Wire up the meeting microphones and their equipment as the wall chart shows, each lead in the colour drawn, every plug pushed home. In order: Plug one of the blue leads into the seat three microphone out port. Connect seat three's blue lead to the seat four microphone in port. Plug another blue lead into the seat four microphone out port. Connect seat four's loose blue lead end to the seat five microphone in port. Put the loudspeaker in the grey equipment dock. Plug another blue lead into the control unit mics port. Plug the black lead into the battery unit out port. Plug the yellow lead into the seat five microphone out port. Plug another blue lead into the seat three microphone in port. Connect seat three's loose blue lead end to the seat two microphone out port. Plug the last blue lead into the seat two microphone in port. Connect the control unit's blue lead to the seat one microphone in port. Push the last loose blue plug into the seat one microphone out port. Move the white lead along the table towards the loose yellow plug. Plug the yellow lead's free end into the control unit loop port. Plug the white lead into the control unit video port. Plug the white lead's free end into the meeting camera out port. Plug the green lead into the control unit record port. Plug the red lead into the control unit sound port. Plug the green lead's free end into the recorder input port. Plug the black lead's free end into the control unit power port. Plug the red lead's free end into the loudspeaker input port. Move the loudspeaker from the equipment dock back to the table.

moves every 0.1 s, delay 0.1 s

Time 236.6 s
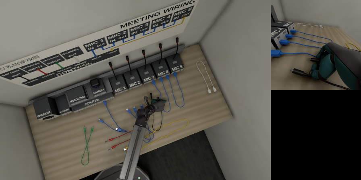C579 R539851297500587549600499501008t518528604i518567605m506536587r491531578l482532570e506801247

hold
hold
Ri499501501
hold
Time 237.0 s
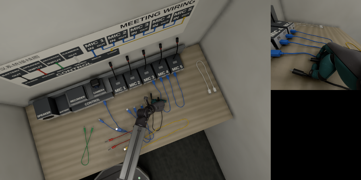C579 R539851297500587549600499501009t518528604i518567605m506536587r491531578l482532570e506801247

R499502503500496500500
R500502504500490500500
R501501505500486500500
R501501505500484500500
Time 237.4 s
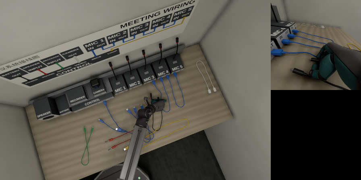C579 R539851298496587549600499510009t518528604i518567605m506536587r491531578l482532570e509801245

R501501504500488500500
R501503502500494500500
hold
R499503501i499502501
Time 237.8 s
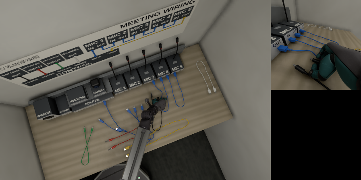C579 R539851299490587548597499523009t518528604i518567605m506536587r491531578l482532570e512801243

hold
Rt499501500
hold
hold
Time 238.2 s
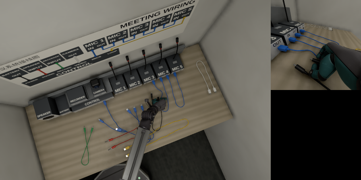C579 R539851299490587548597499523009t518528604i518567605m506536587r491531578l482532570e512801243

hold
hold
Rt499503500i500499501
Rt500505500i501496500
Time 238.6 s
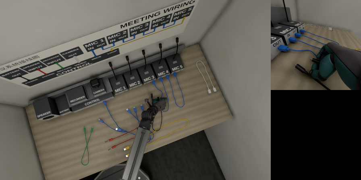C579 R539851299490587548597499523008t518528604i518567605m506536587r491531578l482532570e512801243

hold
Ri501495500
Rt500502500i500495500
Ri499500500
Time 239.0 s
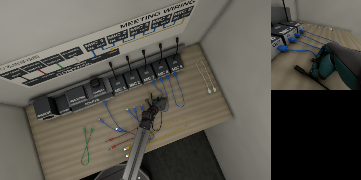C579 R540851299490587548597499523002t518533604i519564605m506536587r491531578l482532570e512801243

Rt500502500
Rt500502500
Rt500503500
Rt500503500
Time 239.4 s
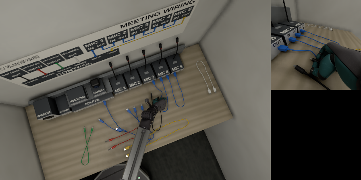C579 R539851299490587548597499523000t518535604i518564604m506536587r491531578l482532570e512801243

hold
Rt500502500
hold
Rt500502500
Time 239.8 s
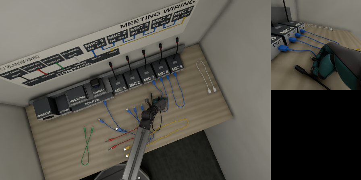C579 R539851299490587548597499523000t518538604i518564604m506536587r491531578l482532570e512801243

hold
hold
Rt500500499
Rt501506495i502491497m500499498r500499497l501500499
Rt502513490i503484491m501498496r500499496l501499496
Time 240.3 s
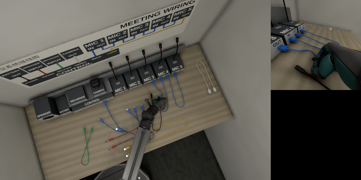C579 R539851299490587548597499523000t518539604i518564604m506536587r491531578l482532570e512801243

Rt502518487i504480487r500499496l502499496
Rt502518487m501498496r500499496l502499496
Rt503519486m500498496r500499496l502500496
Ri502483489m500498496r500499496l501499496
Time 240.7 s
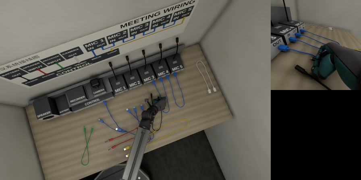C579 R539852299489587548597499523000t517540604i520559602m507534582r492530574l483531565e512801243

Rm500499496r500499496l501499496
Rt503519485m500499496r500499496l500499496
Rm500499496r500499496
Rm500499496r500499496
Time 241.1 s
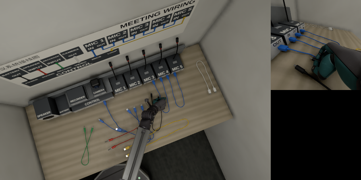C579 R539852299489587548597499523000t517540604i520559603m507532577r492529570l483530560e512801243

Rm500499496r500499496l501501498
Rm500500497r500500496l501500503
Rl502500505
hold
hold
Rl501500504
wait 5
R499492500
